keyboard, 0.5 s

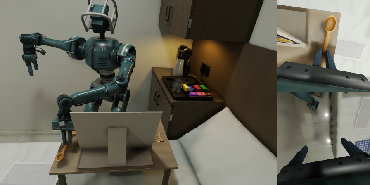R -679 437 1092, 0 100 0, 26 0 -96, 110. L -310 620 640, 2 98 -21, -100 3 1, 13. Base. Camera 1494, 3 45 89, 100 -7 0

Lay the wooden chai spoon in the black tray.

L> d6 r111 w10 q1 x1
